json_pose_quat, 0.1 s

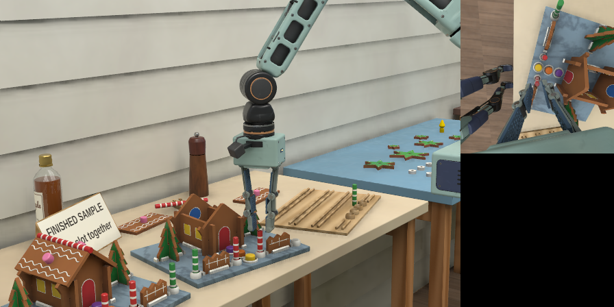R 433 241 89, 0 0 -100, 95 31 0, 25. Base. Camera -417 1389 549, 61 -76 -22, -78 -62 -3
{"arm": {"position": [0.433, 0.241, 0.089], "rotation": [0.002, -0.589, -0.808, 0.002], "gripper": 0.025}, "base": [0.000, 0.000, 0.000]}

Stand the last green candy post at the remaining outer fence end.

{"arm": {"position": [0.435, 0.204, 0.113]}}
